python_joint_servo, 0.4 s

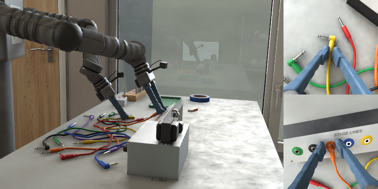R joints 77 31 -92 79 -151 85 52, 706 -222 77, 43 -17 -89, -35 -94 1, 25. L joints 84 -6 -119 82 -154 86 90, 567 -92 18, 56 10 -82, 17 -99 0, 7. Camera 477 -1558 388, 11 98 -18, 99 -11 2
right.servo_j([1.350, 0.547, -1.606, 1.380, -2.634, 1.486, 0.899])
right.gripper.move(0.025)
left.servo_j([1.470, -0.110, -2.080, 1.435, -2.679, 1.499, 1.577])
left.gripper.move(0.007)

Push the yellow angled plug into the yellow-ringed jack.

right.servo_j([1.389, 0.607, -1.583, 1.499, -2.591, 1.538, 0.897])
left.servo_j([1.529, -0.051, -2.023, 1.518, -2.647, 1.479, 1.547])
left.gripper.move(0.000)
